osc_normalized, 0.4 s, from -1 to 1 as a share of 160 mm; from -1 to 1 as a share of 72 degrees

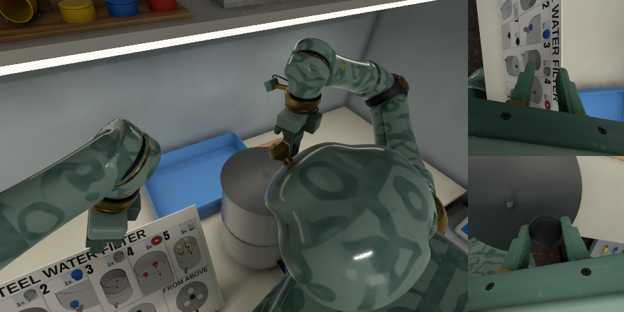R 338 -233 357, 0 -2 -100, 18 -98 2, 38. L 417 192 354, 26 33 -91, 88 -46 9, 28. Base. Camera 91 196 784, 51 -51 -69, -68 -73 3

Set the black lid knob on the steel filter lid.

[0.007, 0.165, 0.030, -0.001, 0.000, 0.015, 0.49, 0.000, 0.000, 0.000, 0.000, 0.000, 0.000, 0.49, 0.000, 0.000, 0.000]
